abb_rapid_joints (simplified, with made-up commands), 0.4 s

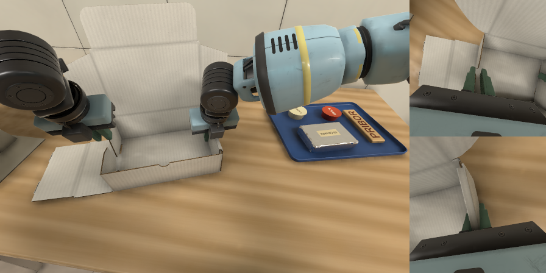R joints 144 21 -119 96 87 -60 74, 597 -94 823, 34 1 -94, 3 -100 0, 9. L joints 147 38 -107 111 83 -73 75, 564 161 905, 41 -1 -91, 1 -100 1, 13. Torso joints 298. Base. Head -10 45. Camera 227 -15 1201, 70 -12 -71, -17 -98 0
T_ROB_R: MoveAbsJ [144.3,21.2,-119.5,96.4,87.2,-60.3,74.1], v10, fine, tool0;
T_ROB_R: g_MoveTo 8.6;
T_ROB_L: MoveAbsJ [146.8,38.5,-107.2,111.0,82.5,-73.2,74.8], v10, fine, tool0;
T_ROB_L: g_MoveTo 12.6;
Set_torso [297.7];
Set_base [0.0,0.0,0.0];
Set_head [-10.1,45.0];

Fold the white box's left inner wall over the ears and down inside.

T_ROB_R: MoveAbsJ [144.3,21.2,-119.9,96.7,86.0,-60.0,75.1], v10, fine, tool0;
T_ROB_R: g_MoveTo 0.4;
T_ROB_L: MoveAbsJ [145.3,64.5,-101.8,112.8,104.4,-67.7,45.7], v300, fine, tool0;
Set_torso [296.8];
